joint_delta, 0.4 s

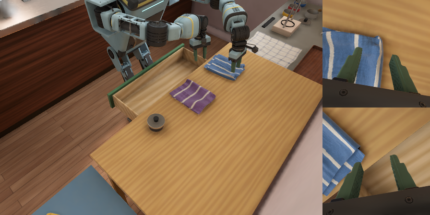R joints 118 -2 -100 89 -99 84 -61, 467 77 942, 25 -6 -97, -45 -89 -5, 46. L joints 117 14 -105 56 -86 74 -139, 671 139 945, 17 2 -98, 0 -100 -2, 46. Torso joints 438. Base. Camera 988 -848 1745, -42 47 -78, 74 68 1

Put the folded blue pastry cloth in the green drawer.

R503462489421477462293500
